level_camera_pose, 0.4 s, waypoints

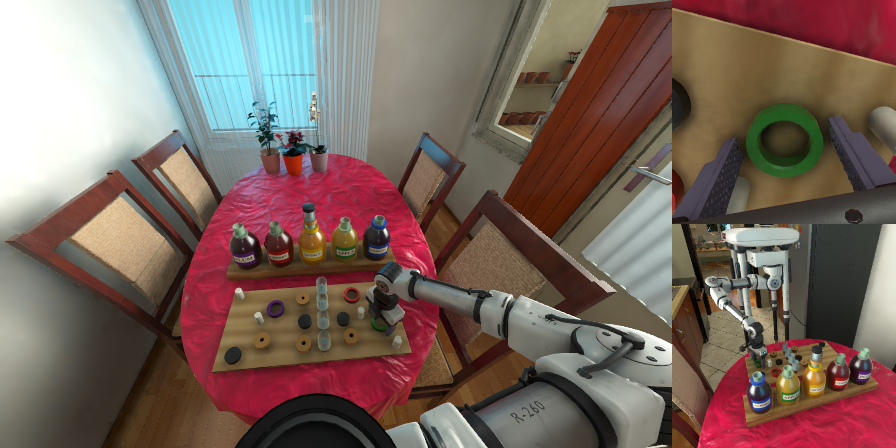R 138 685 342, 1 100 1, 53 0 -85, 71. Base. Head -11 40. Camera 1468, 0 64 77, 100 0 0
R535671336501600501553500415071 B500500500 E500500

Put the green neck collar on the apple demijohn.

R535671336501600501553500415052
